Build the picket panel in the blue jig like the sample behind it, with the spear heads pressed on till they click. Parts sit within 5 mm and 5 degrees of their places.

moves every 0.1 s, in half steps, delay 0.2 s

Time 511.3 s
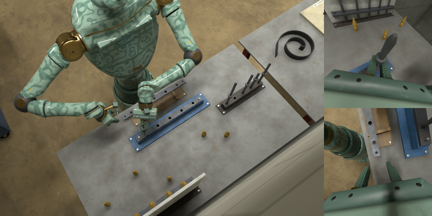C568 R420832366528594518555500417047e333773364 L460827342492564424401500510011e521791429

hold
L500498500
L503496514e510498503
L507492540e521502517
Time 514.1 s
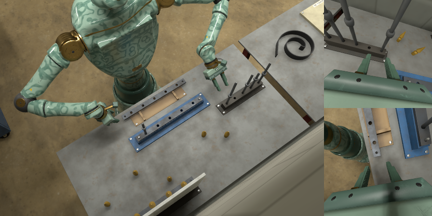C568 R420832366528594518555500417047e333773364 L568827405548564440422500437040e558768504

L586500500500484500500
L570500473
L554504462
L540502461
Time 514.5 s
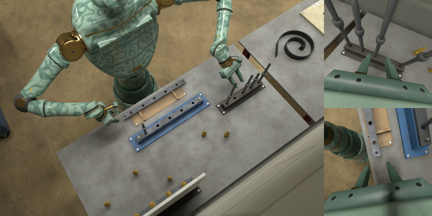C568 R420832366528594518555500417047e333773364 L588827406555564446430500428040e559767503

L524500472
L509500487
hold
hold
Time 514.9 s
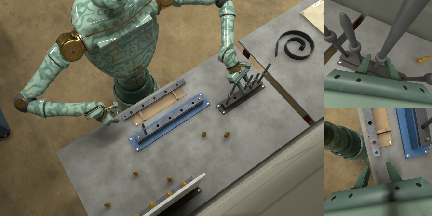C568 R420832366528594518555500417047e333773364 L594828400555564446430500428040e560769498

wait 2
L500498502500498500482
L500498500500498500460
L500498500
hold
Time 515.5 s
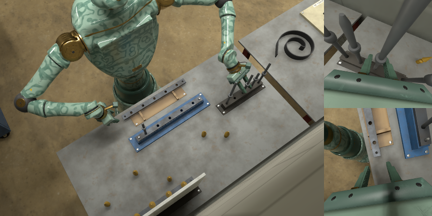C568 R420832366528594518555500417047e333773364 L594827400555564447431500428011e560769498

L500498500
L500494500
L500474500
L500448500500500500500
L498428500
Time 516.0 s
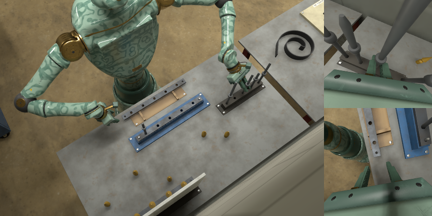C568 R420832366528594518555500417047e333773364 L594825400555564447431500428011e560768498

L494420498
L480432497500504500500
L460450495500508500500
L433470490500512500500
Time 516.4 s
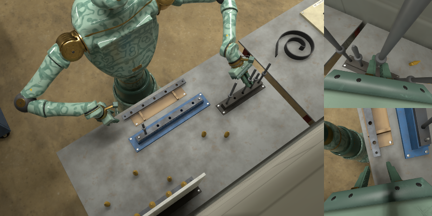C568 R420832366528594518555500417047e333773364 L592810400554564446430500429011e561763501

L409486486500518500500e502494496
L395494481500522500500
L390494479500522500500
L390496477500522500500
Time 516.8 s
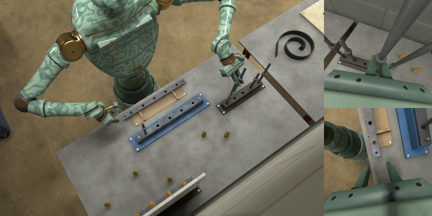C568 R420832366528594518555500417047e333773364 L571806396546564439420500440011e561762500

L392498473500522500500
L394498471500522500500
L394496469500522500500
L394496467498522500500e496522438
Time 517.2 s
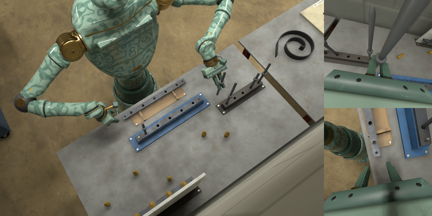C568 R420832366528594518555500417047e333773364 L551806391538564433413501451011e561767493

L393498463498522502500
L397498460500524502500
L395500459500524500500
L397498456500522500500
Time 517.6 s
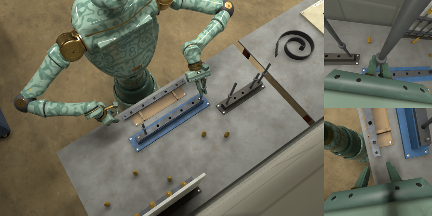C568 R420832366528594518555500417047e333773364 L528806382526564428406500467011e560773478

L399498454500522500500e473520420
L401498452500524500500e469514420
L403500450500524500500e465512422
L402500448500524500500e461512422
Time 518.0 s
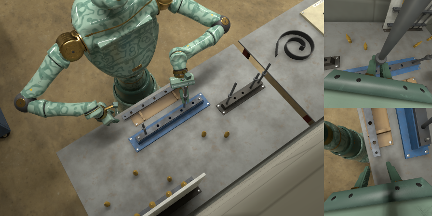C568 R420832366528594518555500417047e333773364 L506806372513565425401501483011e554778460

L404500446498524500500e457508427
L410500446498522502500
L416500445500522502500
L435502458500518500500
